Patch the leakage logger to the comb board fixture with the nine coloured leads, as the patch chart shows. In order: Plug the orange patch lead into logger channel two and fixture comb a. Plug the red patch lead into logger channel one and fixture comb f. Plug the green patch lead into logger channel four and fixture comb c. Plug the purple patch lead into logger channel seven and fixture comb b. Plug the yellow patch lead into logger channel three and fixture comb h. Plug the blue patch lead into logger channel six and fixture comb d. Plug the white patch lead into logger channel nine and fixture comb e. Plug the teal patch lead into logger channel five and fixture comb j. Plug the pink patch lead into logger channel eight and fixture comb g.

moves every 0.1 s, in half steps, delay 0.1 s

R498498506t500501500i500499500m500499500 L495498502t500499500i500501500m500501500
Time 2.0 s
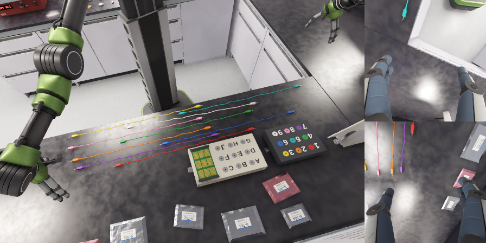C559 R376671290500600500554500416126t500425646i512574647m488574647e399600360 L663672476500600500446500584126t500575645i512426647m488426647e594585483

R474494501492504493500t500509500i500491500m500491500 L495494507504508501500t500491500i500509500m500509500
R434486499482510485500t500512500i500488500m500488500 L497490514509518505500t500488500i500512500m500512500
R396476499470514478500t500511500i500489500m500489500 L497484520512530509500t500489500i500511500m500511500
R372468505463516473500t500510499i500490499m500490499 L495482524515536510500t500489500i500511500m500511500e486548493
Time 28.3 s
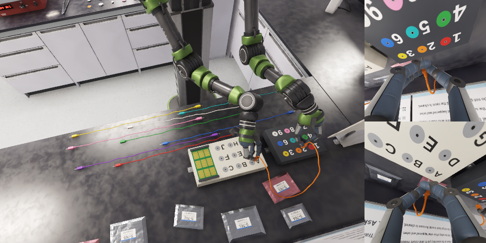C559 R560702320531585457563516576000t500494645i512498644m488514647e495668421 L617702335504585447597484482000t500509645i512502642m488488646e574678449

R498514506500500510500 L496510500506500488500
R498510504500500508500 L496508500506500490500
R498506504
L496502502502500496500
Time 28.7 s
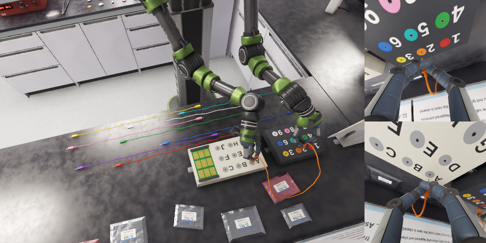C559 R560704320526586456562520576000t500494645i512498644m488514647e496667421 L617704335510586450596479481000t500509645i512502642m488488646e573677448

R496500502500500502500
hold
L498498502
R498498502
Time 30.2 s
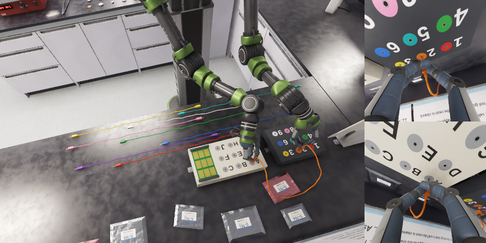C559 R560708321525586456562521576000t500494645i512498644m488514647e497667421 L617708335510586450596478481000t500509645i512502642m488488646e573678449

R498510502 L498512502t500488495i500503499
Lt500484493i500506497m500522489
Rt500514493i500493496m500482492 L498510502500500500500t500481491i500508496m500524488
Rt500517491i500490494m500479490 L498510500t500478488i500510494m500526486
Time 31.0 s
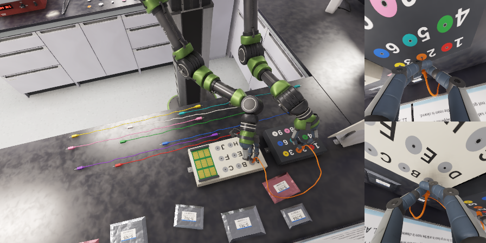C559 R560709321525586456562521576000t500495644i512497643m488514647e497667421 L617708335511586449596477482000t500507644i512505641m488489645e573678449

L498502502
R498502500t500526483 L498494502
L498484502
L498476500
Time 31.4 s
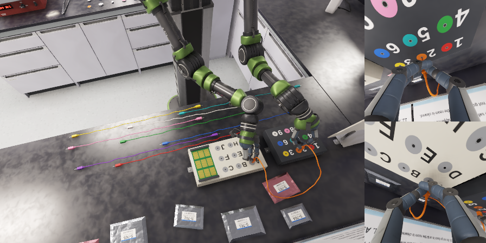C559 R560709321525586456562521576000t500496643i512496643m488514647e497667421 L617708335510586450596478481000t500507644i512505641m488488646e573678449

L498474500t500479489i500508495m500528484
L498478502t500485493i500504498m500524488
Lt500491496i500499500m500520490
Lt500491497i500499500m500519491
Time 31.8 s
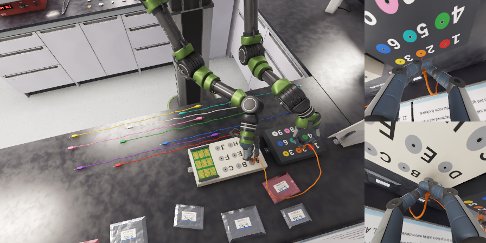C559 R560709321525586456562521576000t500496643i512496643m488514647e497667421 L617705335510586450596478481000t500508644i512504641m488488646e573677448

hold
hold
L498500502
L498502502502500500500
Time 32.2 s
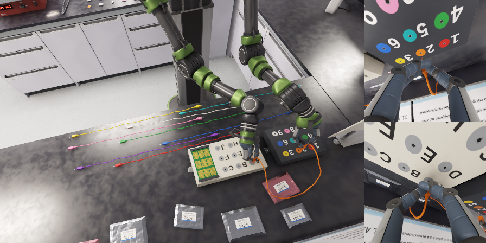C559 R560709321525586456562521576000t500496643i512496643m488514647e497667421 L617704335510586450596478481000t500509645i512503642m488489646e573677448

L498506504
L498508506
L498510506502500500500t500489495m500518492
L498512504
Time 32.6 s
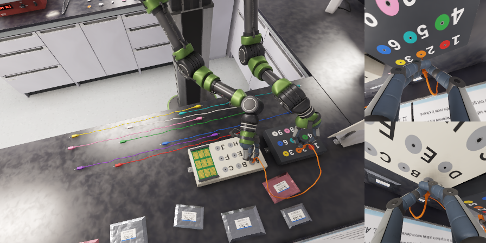C559 R560709321525586456562521576000t500496643i512496643m488514647e497667421 L617705335510587451596478481000t500509645i512503642m488489646e573677448

L500512502
L500514502
L498512502
L498510502
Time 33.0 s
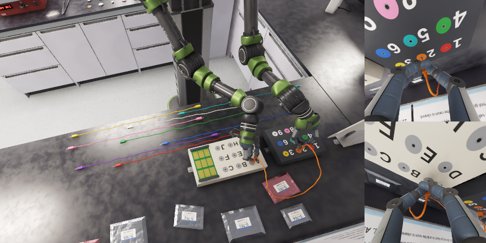C559 R560709321525586456562521576000t500496643i512496643m488514647e497667421 L617708336510587451596478481000t500509645i512503642m488488646e573678449

hold
hold
hold
R498506500500500498500 L498504500
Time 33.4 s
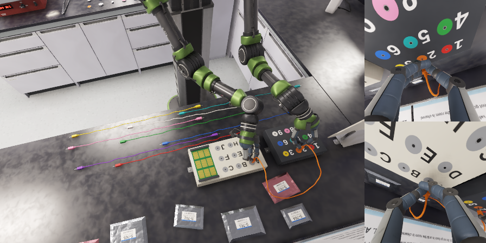C559 R560709321525586456562521576000t500496643i512496643m488514647e497667421 L617709336510587451596478481000t500509645i512502642m488489646e573678449

R498508500 L500508500
R496514500500500496500 L500514498500500502500t500487494i500503499m500519491
R496520500502500496500 L500518498t500484492i500505497m500522489
R496522498502500494500 L500522498498500504500t500481490i500507496m500524488
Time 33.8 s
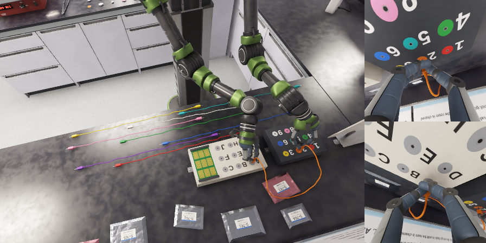C559 R560710321527585456562520576000t500496643i512496643m488514647e496668421 L617710335510587451596479481000t500508645i512503642m488489646e573678449

R496526500502500494500 L500524498t500478488i500509495m500526486
R496528500t500525485m500468482 L500526498t500476485i500511493m500529484
R498530498502500498500 L502526498t500473483i500513492m500531482
L502520496
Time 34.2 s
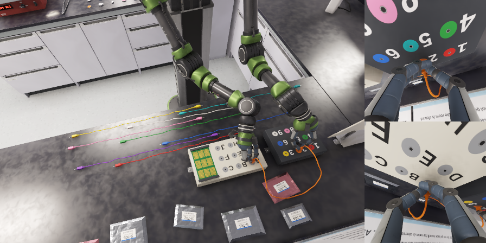C559 R560712321529585456563518576000t500496643i512496643m488514647e495668421 L617712335509586450596480481000t500507644i512504641m488488646e573678449

Lt500475485
hold
hold
R498514500 L500512498
R498506502 L500506498
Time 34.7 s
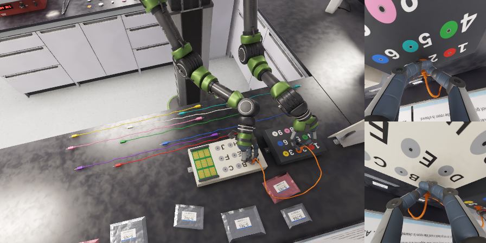C559 R560712320530584456563517576000t500496643i512496643m488514646e495668421 L617712335509586450596479481000t500507644i512505641m488488646e574677449

R498500502 L500500500
R500494502 L498494500
R500494502
hold
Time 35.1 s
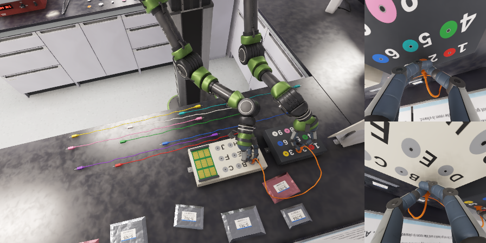C559 R560712320530585457562517576000t500496643i512496643m488514647e495668421 L617711335508587451596480481000t500507644i512505641m488488646e573678449

hold
hold
R498498502t500513493i500491495m500483493 Lt500487494i500506497m500517493
Rt500501500i500499500m500499500 L498500500t500499500i500501500m500501500
Rt500499500i500501500m500501500 Lt500501500i500499500m500499500
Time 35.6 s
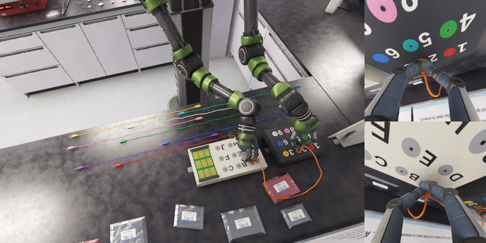C559 R560711320529585457562517576000t500495643i512497643m488515647e495668421 L617711335508587451596480481000t500507644i512505641m488488646e573678449

Rt500498500i500502500m500502500 Lt500502500i500497500m500498500
Rt500497499i500503499m500503499 Lt500503500i500496500m500497500
Rt500492500i500513500m500507499 L500498500t500507500i500487502m500493500
R500494502500500498500t500490501i500516502m500508499 L498490500498500504500t500508501i500484504m500492500
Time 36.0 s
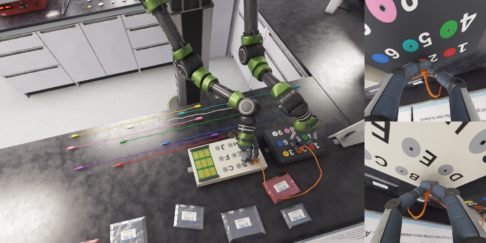C559 R560711320529585457562517576001t500491643i512501643m488519647e495668421 L617712335508587451596480481003t500512644i512501641m488484646e573678449

R500488504500500496500t500491502i500516503m500505500 L498482502494500508500i500484505m500496500
R500482504500500494500t500494501m500499500 L498478502492500510500t500504501i500489504m500501500
R500482504500500494500t500497501i500506501m500495500 L498478504492500510500i500493502
R500486502i500503501 L498482502i500496501
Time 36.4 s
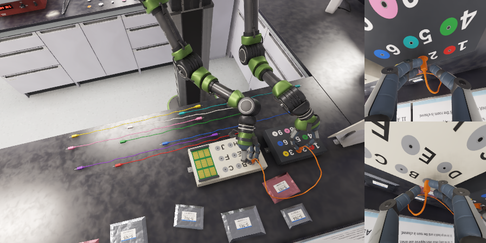C559 R560710321531585457563516576020t500482645i512515646m488523647e495669422 L617709335505585448597483482018t500518645i512485646m488480646e574678449

R500490502m500496500 Lt500501500
Rt500499500m500498500 L498494500498500502500
Li500499500
hold
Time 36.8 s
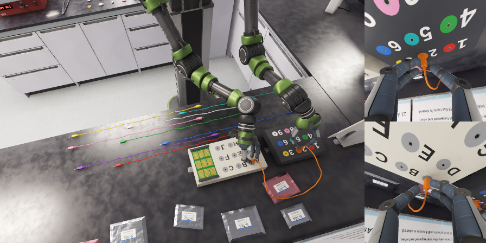C559 R561708321532584457563515576020t500481645i512518647m488518646e494669422 L617708335503584447597485482020t500519645i512483646m488482646e574678450

R498498502
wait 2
R498492502 L498492504
R496482506 L498482508
R496462514 L495462516
R493444526 L493444526
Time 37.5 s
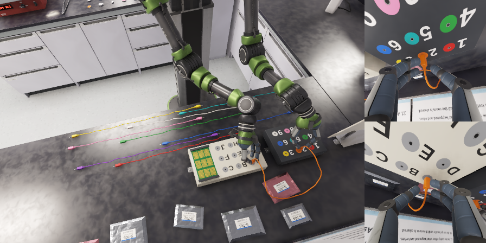C559 R560708321532584457563515576020t500481645i512518647m488518646e494669422 L617707335503584446597485482020t500519645i512482646m488482646e574678450

R488422544 L489422542
R482410557 L484410557
R470412565502498504500 L478410567504504496500
R456424562504494508500 L474422569508508492500
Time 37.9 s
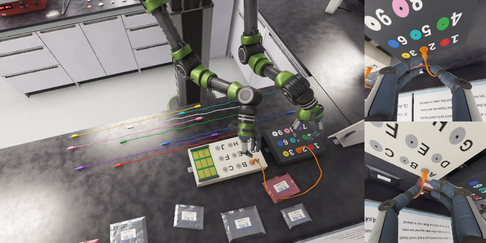C559 R559695327532584457563515576020t500481645i512518647m488518646e492672426 L616695342503584446597485482020t500519645i512482646m488482646e573680454

R438450548507490518500 L470448555515516485500
R423472527509486524500 L469474541519522479500
R410492509511482532500 L467492525523528473500
R404502497513480534500 L465504517525530471500
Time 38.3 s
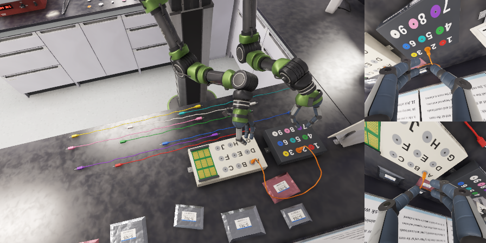C559 R551687334527588460558518579020t500481645i512518647m488518646e490674428 L612687350505587451595480475020t500519645i512482646m488482646e572681456

R400508492515478537500 L464508513527532469500
R398510492515478537500 L466510513527532467500
R398510494513478536500 L465510515527532467500
R398510492513478536500 L465512515527532467500
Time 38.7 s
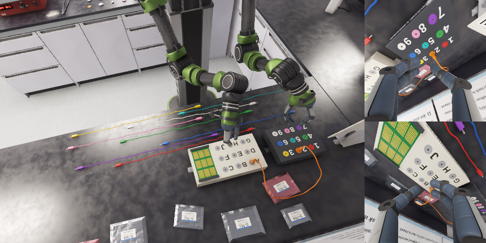C559 R535689333514594469545522587020t500481645i512518647m488518646e485676427 L607688352513592463584470455020t500519645i512482646m488482646e569681456

R400510492513478536500 L466512513527532469500
R400510492513480538500 L466512511527532469500
R400512492513480538500 L466512513527532469500
R400512492513480538500 L466512513527534469500
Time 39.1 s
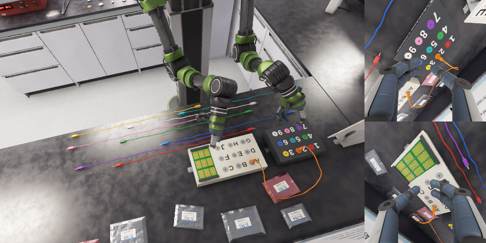C559 R519690332497597477529523593020t500481645i512518647m488518646e481677426 L602690354524594474569465437020t500519645i512482646m488482646e566682457

R400512492513478536500 L465512515527534469500
R400510494513478536500 L466512513527534469500
R400512494513478536500 L466512513525532467500
R400512494513478538500 L466512513525532467500
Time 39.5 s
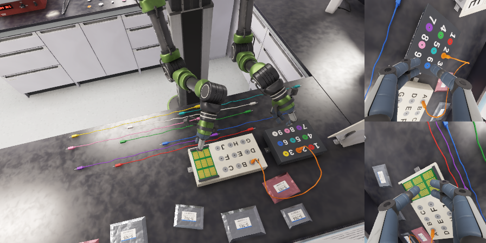C559 R500693330477596483511520597020t500481645i512518647m488518646e476678426 L596693357538591484547466418020t500519645i512482646m488482646e563683460

R400512492513478538500 L465512515525532467500
R400512492513478538500 L465512515527532469500
R402512495513480536500 L465514515527532469500
R400514494513480536500 L465514515527532469500
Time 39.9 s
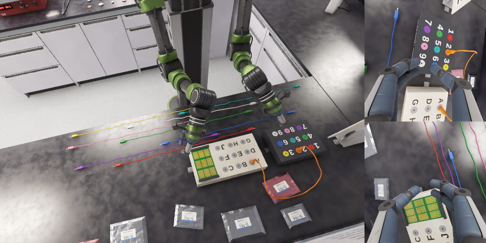C559 R484695329459590485495514599020t500481645i512518647m488518646e471680427 L591695359551585489525473407020t500519645i512482646m488482646e561684462

R402512495513480536500 L465514515527532469500
R400512494513478536500 L465514515527532469500
R400512494513478538500 L465514515527532469500
R400514494513478538500 L467514515527532469500
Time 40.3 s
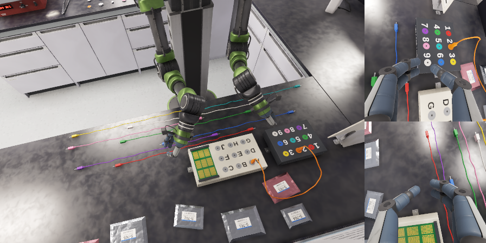C559 R467697327444581486482504598020t500481645i512518647m488518646e467681430 L585697361564577491504485401020t500519645i512482646m488482646e559685465

R402514495513478538500 L467514515527532467500
R402514497513478536500 L467514515527534467500
R402514497513478536500 L467514517527532469500
R400514496513480536500 L467516517527532469500
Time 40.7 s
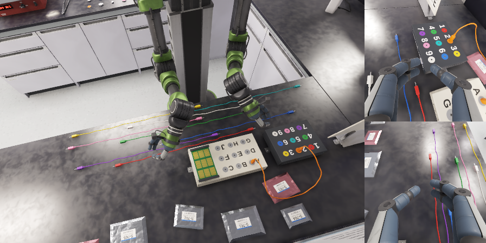C559 R453699326431571484472494596020t500481645i512518647m488518646e464682432 L581699362574567490487499401020t500519645i512482646m488482646e558685467

R398520496513480534500 L467520517525530473500
R396528494511482530500 L465528517521526475500
R390542494507486522500 L465542517515520483500
R386556494503492516500 L465556517510512486500
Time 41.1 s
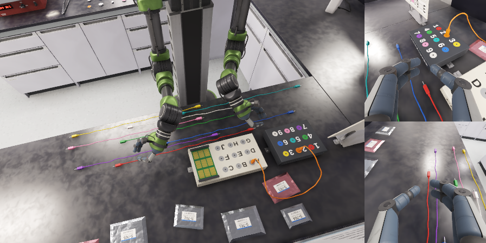C559 R434703324420556480463480591020t500481645i512518647m488518646e459684436 L575702365582555485471518406020t500519645i512482646m488482646e557686472

R388564494502496508500 L465564515
R396568494 L469568515
R418554497 L476556513500502500500
R442538498 L484540509
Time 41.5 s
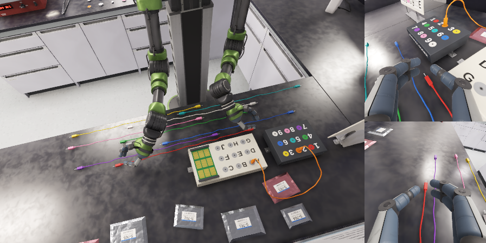C559 R417713323418553479462476589020t500481645i512518647m488518646e455684437 L570712367584552484468523408020t500519645i512482646m488482646e556687474

R468520501 L490522508
R484510501
R496502502
hold
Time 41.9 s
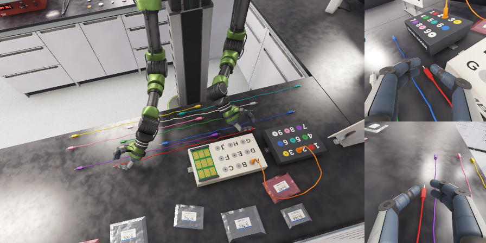C559 R411717322418553478462477589020t500481645i512518647m488518646e454684437 L568716368584552483467523408020t500519645i512482646m488482646e556687475

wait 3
L504498502
R504496504
L504500502
hold
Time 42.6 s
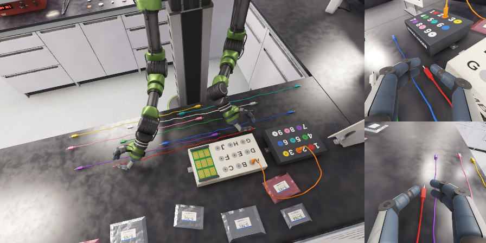C559 R411717322418553478462477589020t500481645i512518647m488518646e454684437 L568717368584552483467523408020t500519645i512482646m488482646e556687475

R502498502
hold
hold
R498512500 L502512500
R494528500 L502528500
